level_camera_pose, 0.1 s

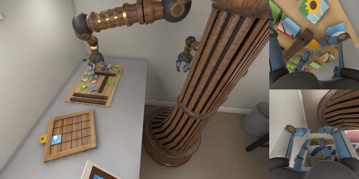R 477 762 1076, 0 100 0, -83 0 -55, 50, tips 0 -35 178, 35 0 179, 0 35 179, -35 0 179. L -330 764 1049, 0 100 0, -99 0 14, 52, tips 0 36 166, 146 0 158, 0 -36 166, -146 0 157. Base. Camera 785, 1 70 71, 100 -2 0
R619690519500600500417500445050t500500500i500500500m500500500r500500500 L417691512500600500401500514052t500500500i500500500m500500500r500500500 B500500500

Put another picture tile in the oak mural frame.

R619690519500600500417500445049 L418693512500600500401500514043t500495497i500500501m500505497
